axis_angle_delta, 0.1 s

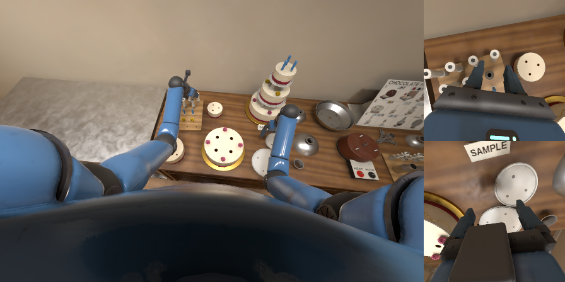R 515 -300 110, 0 0 -100, 0 -100 0, 94. L 736 195 161, 53 -18 -83, -37 -93 -3, 44. Base. Camera 91 6 854, 42 5 -90, 11 -99 0

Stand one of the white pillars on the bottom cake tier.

right position: 0.0 0.0 0.0
left position: 3.1 3.3 -0.4; rotation: -0.26 -0.36 0.89 8.4
base: 0.0 0.0 0.0
